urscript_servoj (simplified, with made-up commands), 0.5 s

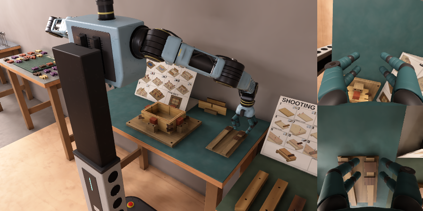R joints 55 52 -86 60 -97 59 -82, 486 -424 48, 0 0 -100, 2 -100 0, 45, tips 19 -31 131, 19 30 131, -19 30 131, -19 -31 131. L joints 50 87 -84 126 67 -65 -120, 317 340 151, 0 0 -100, 96 27 0, 44, tips 19 30 131, 19 -30 131, -19 -30 131, -19 30 131. Torso joints 909. Base. Camera -572 -808 781, 65 58 -49, 65 -76 -4
right: servoj([0.9595, 0.9148, -1.5044, 1.0462, -1.6881, 1.0241, -1.4355])
right: rq_move(153)
right: set_thumb([0.019, -0.031, 0.131])
right: set_index([0.019, 0.030, 0.131])
right: set_middle([-0.019, 0.030, 0.131])
right: set_ring([-0.019, -0.031, 0.131])
left: servoj([0.8708, 1.5240, -1.4644, 2.2065, 1.1607, -1.1263, -2.0905])
left: rq_move(154)
left: set_thumb([0.019, 0.030, 0.131])
left: set_index([0.019, -0.030, 0.131])
left: set_middle([-0.019, -0.030, 0.131])
left: set_ring([-0.019, 0.030, 0.131])
set_torso([0.909])
set_base([0.000, 0.000, 0.0000])

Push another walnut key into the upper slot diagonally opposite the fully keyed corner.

right: servoj([0.9268, 0.8525, -1.5023, 0.9475, -1.6744, 0.9871, -1.4760])
right: rq_move(154)
right: set_thumb([0.019, -0.030, 0.131])
left: set_index([0.019, -0.031, 0.131])
set_base([0.000, 0.000, 0.0003])
